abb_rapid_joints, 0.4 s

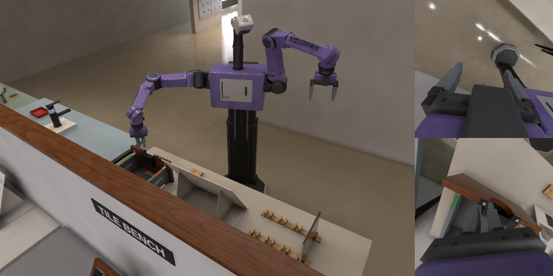R joints 107 75 64 86 66 96 140, 504 -495 197, 2 0 -100, -34 94 0, 20. L joints 170 -13 -52 101 47 -100 -22, 346 465 498, 0 0 -100, 0 -100 0, 94. Torso joints 802. Base. Camera 1714 300 1157, -79 -25 -56, -26 96 -6
T_ROB_R: MoveAbsJ [106.9,75.2,64.4,85.8,65.9,96.0,140.4], vmax, fine, tool0;
T_ROB_R: g_MoveTo 19.7;
T_ROB_L: MoveAbsJ [169.9,-13.5,-52.0,101.3,47.3,-100.3,-22.4], vmax, fine, tool0;
T_ROB_L: g_MoveTo 94.0;
Set_torso [802.2];
Set_base [0.0,0.0,0.0];

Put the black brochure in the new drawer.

T_ROB_R: MoveAbsJ [110.4,75.9,63.9,83.2,70.8,96.8,99.1], vmax, fine, tool0;
T_ROB_R: g_MoveTo 59.7;
T_ROB_L: MoveAbsJ [169.9,-13.5,-52.0,101.2,47.3,-100.3,-22.4], vmax, fine, tool0;
